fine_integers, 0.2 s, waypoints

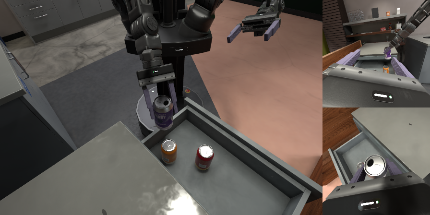R 621 1 312, 62 21 -76, 31 -95 -1, 65. L 389 286 438, 81 -58 -7, -57 -75 -34, 110. Camera 967 33 729, -66 -7 -75, -5 100 -5
62083,127,31228,-27999,-4449,-10419,6488,38863,28599,43840,19191,-10071,20014,11000

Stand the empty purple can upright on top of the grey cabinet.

65959,-2719,33856,-28351,-3788,-10579,6071,38846,28659,43824,19191,-10090,20016,11000
